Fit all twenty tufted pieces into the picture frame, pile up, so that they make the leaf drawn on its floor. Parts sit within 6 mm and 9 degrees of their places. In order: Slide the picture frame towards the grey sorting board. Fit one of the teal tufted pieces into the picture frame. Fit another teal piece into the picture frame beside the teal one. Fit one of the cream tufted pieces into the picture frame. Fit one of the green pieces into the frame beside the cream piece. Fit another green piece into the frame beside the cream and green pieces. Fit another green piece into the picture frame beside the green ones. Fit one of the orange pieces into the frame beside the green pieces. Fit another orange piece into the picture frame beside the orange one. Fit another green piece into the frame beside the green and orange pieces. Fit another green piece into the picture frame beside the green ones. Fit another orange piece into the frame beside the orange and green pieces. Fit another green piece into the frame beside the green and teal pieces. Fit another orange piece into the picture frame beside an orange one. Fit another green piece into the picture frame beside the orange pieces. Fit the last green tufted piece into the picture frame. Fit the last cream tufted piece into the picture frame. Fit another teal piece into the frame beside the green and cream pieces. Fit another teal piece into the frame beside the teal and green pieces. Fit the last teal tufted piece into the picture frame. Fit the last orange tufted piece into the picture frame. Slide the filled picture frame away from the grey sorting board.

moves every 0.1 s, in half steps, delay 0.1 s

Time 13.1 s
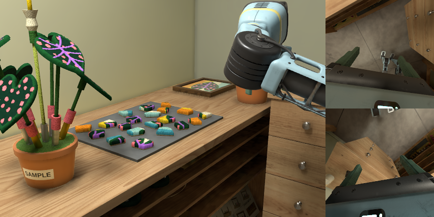C517 R689552508501600500404501472110e762520510 L574566502500600500596500528110e544530434

hold
R500496500e496506506 L500496500
R500486500e489516515 L500486500e497512508
R499472498e484514519 L500472500e495514515
R499460498e482504518 L499462498e497504514
R500450500e482494514 L501450497e501488513
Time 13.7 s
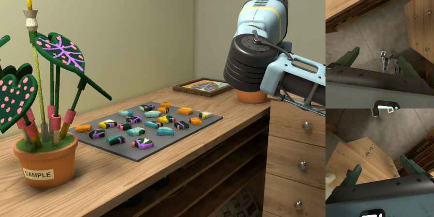C517 R689549508501600500404501472110e760522512 L574562502500600500596500528110e544531435

R502444499e481484508 L502442499e505482513
R500452500e488476503 L501452502e505482511
R500460500502500499500e497468497 L500460500500500500500e503480507
R500462500e500462496 L500460500e504476505
R500458500e501458493 L500458500e504472505
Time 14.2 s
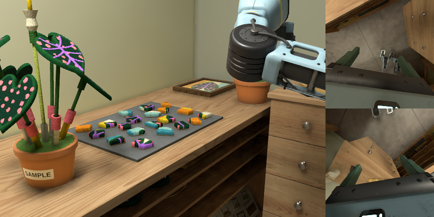C517 R689534508501600501404501472110e756517514 L574548502500600500596500528110e545526438

R500458500e501458493 L500458500e503470503
R500460500e501460493 L500460500e504466500
R500466500e502466495 L500466500e504468498
R500466500e500466496 L500468500e503468497
R500462500e502462495 L500462500e503464497
